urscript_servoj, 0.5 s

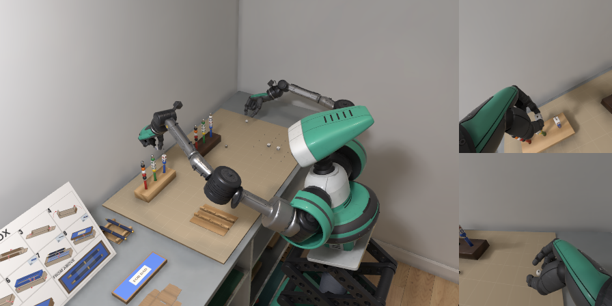R joints 137 75 -117 72 132 -53 7, 635 -439 68, 11 63 -77, 99 -16 1, 11, tips 15 28 124, 15 66 126, 6 44 74, -10 40 66, -22 39 60. L joints 139 26 -106 51 107 -69 30, 731 168 195, -1 -20 -98, -100 -2 1, 3, tips 16 -33 124, 17 -58 126, 7 -45 63, -10 -43 56, -22 -42 51. Torso joints 123. Base. Camera -165 1137 1092, 41 -70 -58, -86 -51 1
servoj([2.3877, 1.3174, -2.0432, 1.2500, 2.3061, -0.9333, 0.1161]) # right
rq_move(225) # right
set_thumb([0.015, 0.028, 0.124]) # right
set_index([0.015, 0.066, 0.126]) # right
set_middle([0.006, 0.044, 0.074]) # right
set_ring([-0.010, 0.040, 0.066]) # right
set_little([-0.022, 0.039, 0.060]) # right
servoj([2.4188, 0.4532, -1.8549, 0.8883, 1.8589, -1.2038, 0.5173]) # left
rq_move(248) # left
set_thumb([0.016, -0.033, 0.124]) # left
set_index([0.017, -0.058, 0.126]) # left
set_middle([0.007, -0.045, 0.063]) # left
set_ring([-0.010, -0.043, 0.056]) # left
set_little([-0.022, -0.042, 0.051]) # left
set_torso([0.123])
set_base([0.000, 0.000, 0.0000])

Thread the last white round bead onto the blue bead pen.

servoj([2.3110, 1.2958, -2.0123, 1.1129, 2.3777, -0.9786, -0.0030]) # right
rq_move(226) # right
set_index([0.015, 0.065, 0.126]) # right
set_ring([-0.010, 0.041, 0.066]) # right
set_little([-0.021, 0.039, 0.060]) # right
rq_move(255) # left
set_thumb([0.017, -0.042, 0.122]) # left
set_index([0.018, -0.048, 0.123]) # left
set_little([-0.021, -0.041, 0.051]) # left
set_base([0.000, 0.000, -0.0001])
